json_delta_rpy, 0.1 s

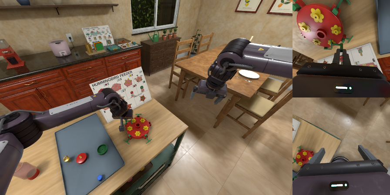R 549 -341 283, 27 -11 -96, -39 -92 0, 110. L 598 95 105, 43 -2 -90, 5 100 0, 8. Base. Camera 141 -7 679, 75 -5 -66, -7 -100 0

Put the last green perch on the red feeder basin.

{"right": {"position": {"x": 0.0, "y": -0.4, "z": -0.1}}, "left": {"position": {"x": 0.7, "y": -27.5, "z": 0.0}, "rotation": {"roll": 0.0, "pitch": -0.2, "yaw": 3.1}, "grip": 0.05}}
